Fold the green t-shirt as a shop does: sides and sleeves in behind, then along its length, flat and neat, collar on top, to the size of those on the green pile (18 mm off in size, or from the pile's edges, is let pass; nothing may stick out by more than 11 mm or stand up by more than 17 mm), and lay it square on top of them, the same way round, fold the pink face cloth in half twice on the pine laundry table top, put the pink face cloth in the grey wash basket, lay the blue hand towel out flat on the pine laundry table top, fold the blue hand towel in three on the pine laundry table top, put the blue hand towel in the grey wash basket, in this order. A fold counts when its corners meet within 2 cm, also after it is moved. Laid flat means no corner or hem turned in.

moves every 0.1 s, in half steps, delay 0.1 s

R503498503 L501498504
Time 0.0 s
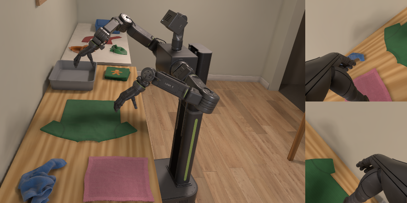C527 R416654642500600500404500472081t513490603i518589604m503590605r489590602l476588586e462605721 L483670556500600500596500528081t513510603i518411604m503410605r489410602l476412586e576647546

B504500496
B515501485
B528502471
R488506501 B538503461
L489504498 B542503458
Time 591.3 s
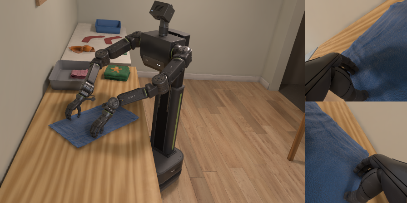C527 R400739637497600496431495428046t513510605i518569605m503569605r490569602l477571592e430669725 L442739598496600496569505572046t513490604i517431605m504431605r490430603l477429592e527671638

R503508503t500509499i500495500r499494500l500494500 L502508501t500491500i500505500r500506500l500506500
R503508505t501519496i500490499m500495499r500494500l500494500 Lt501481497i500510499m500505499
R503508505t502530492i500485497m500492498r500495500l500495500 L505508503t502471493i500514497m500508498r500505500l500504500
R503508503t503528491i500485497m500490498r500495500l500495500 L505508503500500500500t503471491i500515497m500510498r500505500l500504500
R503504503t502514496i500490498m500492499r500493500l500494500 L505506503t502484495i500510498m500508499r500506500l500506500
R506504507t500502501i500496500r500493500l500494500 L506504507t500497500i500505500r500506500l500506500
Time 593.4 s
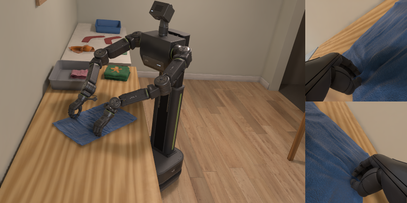C527 R402740639496600495431494428004t514537601i518553604m503554604r489551602l477553592e427669728 L444740600496600496569506572001t514462600i517448604m503448603r490450602l477447592e531671636

R506508507t502516492 L508510506
R506510507t502517492i499486496l500499500 Lt502484492i500514496m500505499r500501500l500502500
R506510507r500499500 L508510506
Ri500485495m500493498r500498500l500499500
R503508505t502518491m500492498l500498500 Lt502483491i500515495m501506498r500501500l500501500
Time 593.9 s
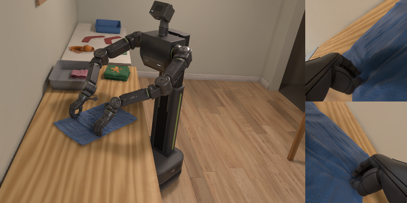C527 R403740640496600495431494428003t514537601i517553605m504553604r489550602l476551592e427669729 L445740600495600496569506572001t514462601i517449604m503448604r490452602l477450592e532671635

hold
R503510503i499484495r500498500 L503510503
Lt502482491
hold
Rt502519490i499484494m500492497l501499500 Lr500501500l500501500
Rr500498499 Lm499507498
hold
R503510503 L503508503i499515494
R503502505 L503500505501500498500t502481490i499516494
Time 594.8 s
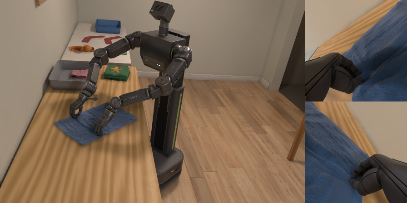C527 R403740640496600495431494428003t514537602i518552605m503552605r489548602l477548592e427669729 L445740600496600496569506572000t515462601i518449605m503449604r490453602l476452592e532671635

R505494505504500499500t502520490 L503492505m501506498
R506486507 L506484507501500498500l500501500
R507478511 L508476508m501506498r500501500
R510470514i499483494m501491497 L511470512i497516494
R512468516l500499500 L514468515
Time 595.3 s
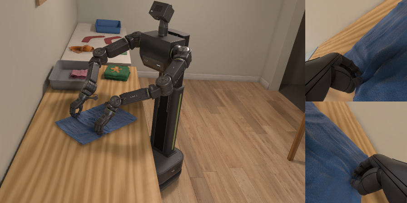C527 R404738641496600497431495428003t514537602i518552605m503552605r489547602l477548592e425668730 L445738601497600497569505572000t516462602i520449605m504450604r490454602l476452592e534670634

R514468517t502520489r500499500 L516468517t501480490m500506498l501501500
R515466519t502521489i499483493r500498500 L516466517i499517493r500501500
R515462521m500491496 L517464519t502480489
R518462523 L519462520t502480489i499518493m500507497l500501500
R518460524l500499500 L520460522498500500500r500501500
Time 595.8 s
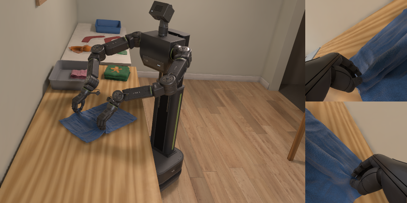C527 R406730644496600497431495428003t514537602i518552606m504552605r489546602l477547592e421663735 L449730604497600496569505572000t515461602i519449606m504450605r490455602l477454592e539667630

R520460524498500500500 L520460524
R521462526 L522460525499500502500e523480486
R521464526498500500500 L525462527t501479489
R523464527 L525466527m501507497
R525466527499500502500 L525468527498500500500
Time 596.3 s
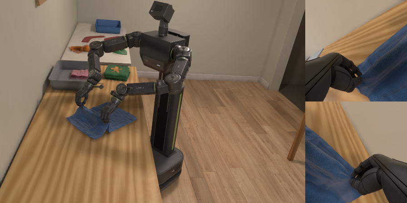C527 R410722649496600496431494428002t514537602i518552606m503552605r489545602l477546592e417659741 L453722609496600495569507572000t515461602i519449606m503451605r490456602l477454592e546663627

R525470527 L523472527i498519493m501508497r500501500l500501500
R524474525 L523474527498500500500t501479488
R522478525498500500500 L522476524
R520480524 L522480524499500502500t501478488m500509496r500501500l500501500
R520484524 L520482522
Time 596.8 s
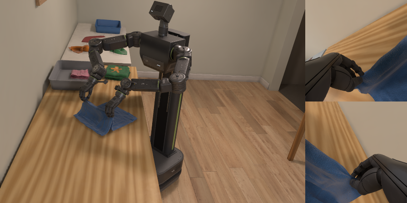C527 R416715655494600494431492428002t514537602i518552606m503552605r489545602l477546592e415656747 L458715615495600494569508572000t515461602i524453605m504451605r490457602l477455592e552661625

R518486523500500502500 L518486523
R517488521499500502500 L515488521
R515490519 L515490519498500500500
R511492514 L511492512
L506496507
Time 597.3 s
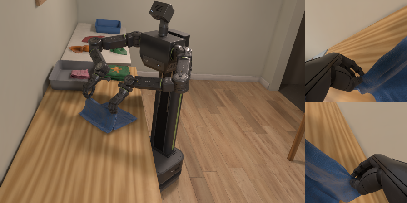C527 R419712660493600493431490428002t514537602i518552606m503552605r489545602l477546592e413655750 L462712619494600493569509572000t515461602i524453605m504451605r490457602l477456592e555660625

hold
hold
hold
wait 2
B499500500
B491500500
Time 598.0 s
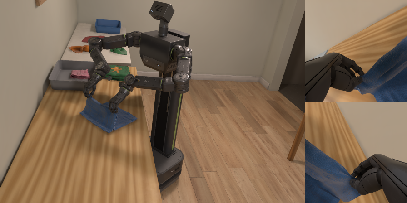C527 R420712660493600493431490428002t514537602i518552606m503552605r489545602l477546592e413655751 L462712620494600493569510572000t515461602i524453605m504451605r490457602l477456592e556660624

B476500500
B461500500
B452500500
B450500500
B456500500
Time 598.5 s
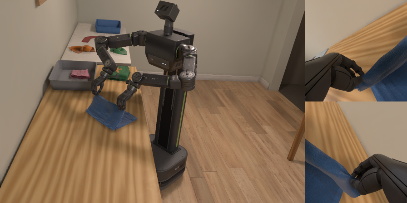C527 R432711674493600493431490428002t514537602i518552606m503552605r489545602l477546592e423655762 L475711634493599492569510572000t515461602i524453605m504451605r490457602l477456592e566660635

B469500500
B486500500
R494506493
hold
hold
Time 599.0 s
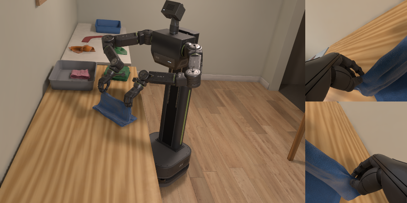C527 R439712681493600493431491428002t514537602i518552606m503552605r489545602l477546592e433655772 L481712641494600493569510572000t515461602i524453605m504451605r490457602l477456592e574660646

hold
hold
hold
hold
hold
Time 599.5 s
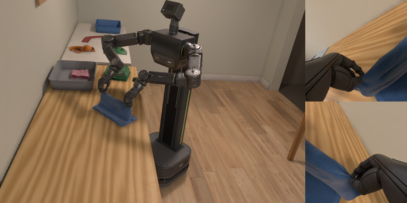C527 R439712681493600493431490428002t514537602i518552606m503552605r489545602l477546592e432655772 L482712641494600492569510572000t515461602i524453605m504451605r490457602l477456592e575660645

hold
hold
hold
hold
R505502505 L506502507
R509504510499498502500 L511504512499498502500
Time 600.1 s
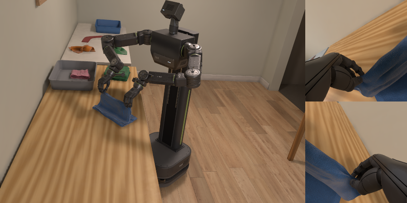C527 R439712681493600493431490428002t514537602i518552606m503552605r489545602l477546592e432655772 L481712641494600492569510572000t515461602i524453605m504451605r490457602l477456592e575660645

R512508516497496503500 L516508517
R512508518 L519510520497496503500
R515512519497498503500 L519512520497498503500
R514514517497498503500 L519514520497498503500
R517516519497498503500 L519516520499498502500
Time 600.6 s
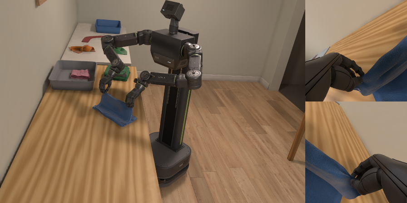C527 R441714684492599491433488427002t514537602i518552606m503552605r489545602l477546592e432657774 L484714644492599491567512573000t515461602i524453605m504451605r490457602l477456592e577662646

R517518519497498503500 L520520522499498502500
R517524521497500503500 L520524522497500503500
R517528521497500503500 L522528522497500503500
R517532519 L522532522497500503500
R517534519499500502500 L520534522
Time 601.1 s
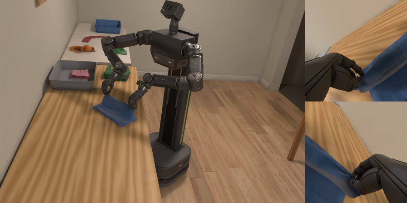C527 R445719688490599488434484427002t514537602i518552606m503552605r489545602l477546592e432660777 L488719649490599489566515573000t515461602i524453605m504451605r490457602l477456592e580665646

R516534517497500503500t502521489 L517534521497500503500
R516534517497500503500e504514499 L517534519497500503500e505516505
R518534514495500503500i499482493e497466472 L516534517497500505500
R519534512e499410428 L514534517497500503500
R519534510496498501500e513374392 L511532514497500503500
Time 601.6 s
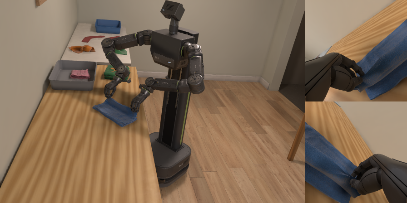C527 R448727691488598486434481427002t514537602i518552606m503552605r489545602l477546592e433662776 L492727653488598486566519573000t515461602i524453605m504451605r490457602l477456592e582670648

R507528513499500502500e533370381 L511530510
R497524513m500490496e543402395 L508526508
R495520512503504503500e542436418 L508524506
R497520507e527472450 L506520507
R501518504r500499500e516496472 L503520505
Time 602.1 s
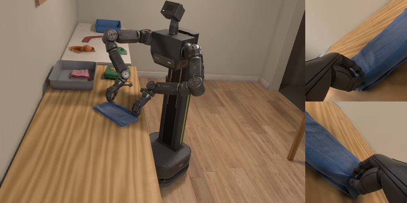C527 R450734693486598484435479427002t515537602i520552606m503551605r489545602l477546592e438639754 L494734655486598485566520573000t515461602i524453605m504451605r490457602l477456592e583674649

R503514503502500500500
R503506503502500500500
hold
hold
R498492499 L497494497
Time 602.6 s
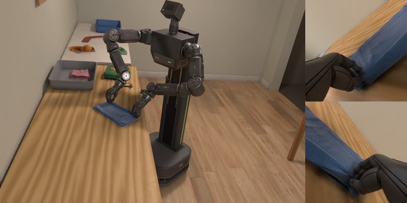C527 R450736693486598485434479428002t515537602i520552606m503551605r489544602l477546592e440638751 L494736655486598485566521573000t515461602i524453605m503451605r490457602l477456592e583675650

R493484497500498498500 L494486493502500500500
R490478494e493486514 L491478490
R490476494e490490519 L491474488502500500500
R490474492501500498500e489490521 L489472486
R487472491t501522488e489490521 L489472486501500498500
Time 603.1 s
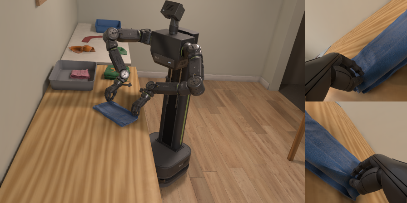C527 R448732692487598485434480427002t515537602i520552606m503551605r489544602l477546592e439636753 L493732653487598486566519573000t515461602i524453605m503451605r490457602l477456592e582673649

R487472487501500498500e489494521 L487472487
R484472485e489498523 L486470485501500498500
R484470483501500498500e488502526 L484470483
R483466481e489502523 L483466481502500500500
R481464480e489502523 L481464480502500500500
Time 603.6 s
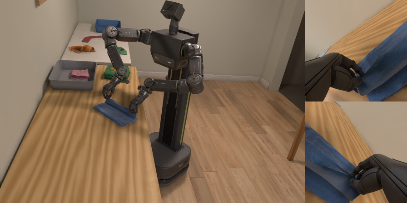C527 R445726689489598487434483427002t515537602i520552606m503551605r489544602l477546592e437635758 L489726649488598487566518573000t515461602i524453605m503451605r490457602l477456592e580669648

R480466478501500498500e491506521 L480464478501500498500
R478466476e491506521 L478464476501500498500
R478464475501500498500e495506512 L476462475
R476462475e495508512 L475462473502500500500
R475462473502500500500e496504509 L475462471502500500500
